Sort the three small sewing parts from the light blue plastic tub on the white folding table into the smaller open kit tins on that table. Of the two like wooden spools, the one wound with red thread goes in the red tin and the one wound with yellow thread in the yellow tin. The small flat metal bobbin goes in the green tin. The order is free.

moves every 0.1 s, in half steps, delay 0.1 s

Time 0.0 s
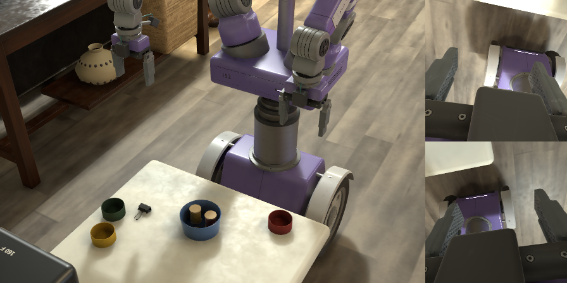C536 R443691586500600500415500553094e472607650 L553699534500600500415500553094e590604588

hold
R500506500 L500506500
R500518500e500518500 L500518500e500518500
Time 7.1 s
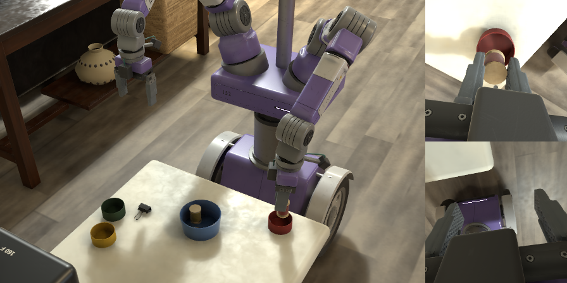C536 R443708586500600500415500553094e472623650 L537746512490600501512500599030e582649561

L500540500
L500530500
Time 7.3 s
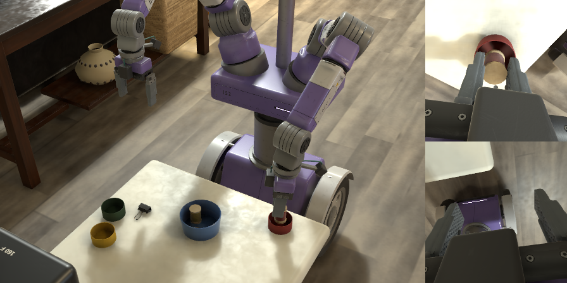C536 R443708586500600500415500553094e472623650 L537750512490600501512500599030e582651560

L499516498
L500504500
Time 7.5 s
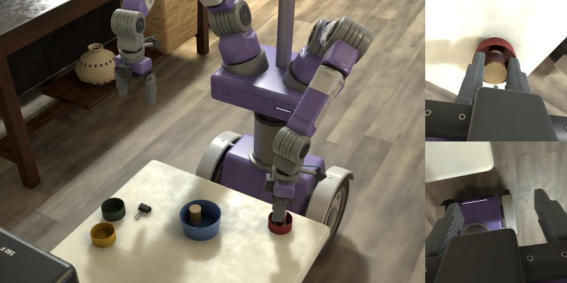C536 R443708586500600500415500553094e472623650 L537754512490599501512500599030e581653559

hold
hold
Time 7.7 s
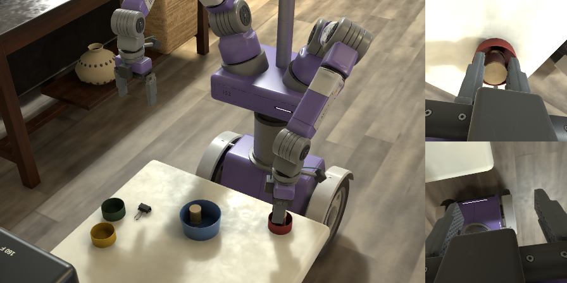C536 R443708586500600500415500553094e472623650 L537754511490599501512500599030e581653559

R500500500500500500460 L500500500500500500510
R500500500500500500460 L500500500500500500508
R500500500500500500460
hold
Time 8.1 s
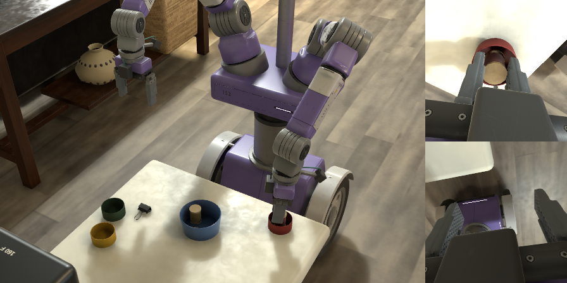C536 R443708586500600500415500553094e472623650 L537754512490599501512500599030e581653559

R500500500500500500460
R500500500500500500462
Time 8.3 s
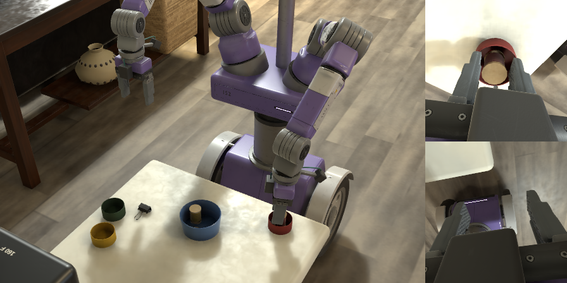C536 R443708586500600500415500553061e472623650 L537754512490599501512500599038e581653559

hold
hold
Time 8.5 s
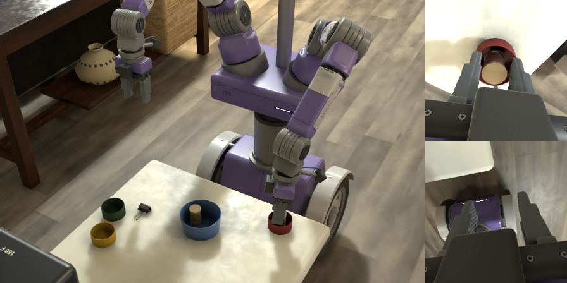C536 R443708586500600500415500553040e472623650 L537754512490599501512500599038e581653559

hold
hold
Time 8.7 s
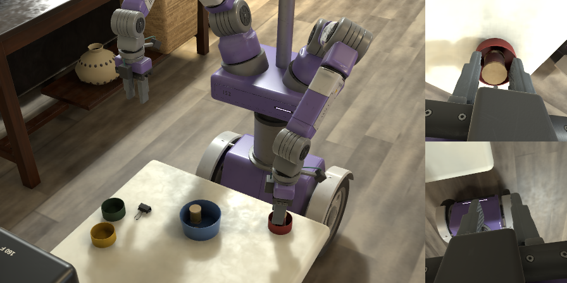C536 R443708586500600500415500553037e472623650 L537754512490599501512500599038e581653559

R508504487498496501500 L500486500
R522512465493490505500 L500460500500498500500
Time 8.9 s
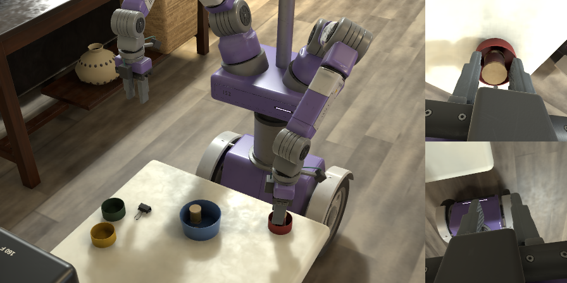C536 R443708586500600500415500553037e472623650 L537754512490600501512500599038e581653559

R535522441487480507500 L501432502500490500500
R546530425480470509500 L504414505499478498500
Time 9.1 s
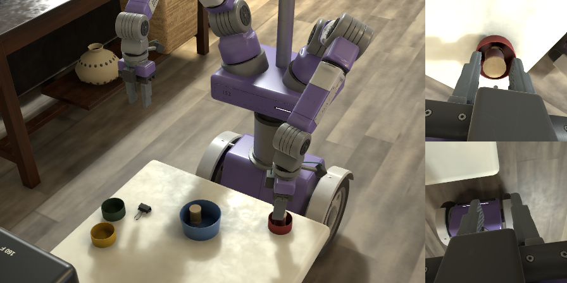C536 R447710579498600495411500546037e473624647 L537746512490599501509500600038e582648562

R551536416476464510500 L510410509501470496500
R554540413472460510500 L514414516501468496500
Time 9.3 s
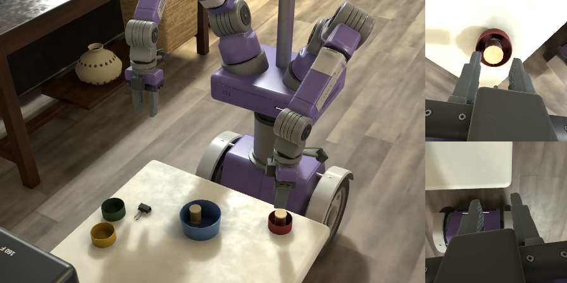C536 R453714570495599486406500533037e474625644 L538736513491600499497500600038e583641566

R552542412468458507500 L518422521501466496500
R552544414465454504500 L523430528502466495500
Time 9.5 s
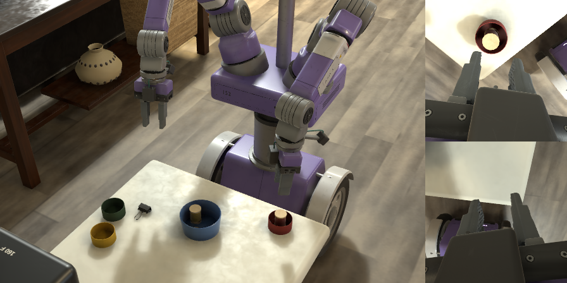C536 R457718562495597477402500522037e474626642 L540729514492600498488501599038e583638568

R551546414465454502500 L528440537502466495500
R551548414464454500500 L537448544502466495500
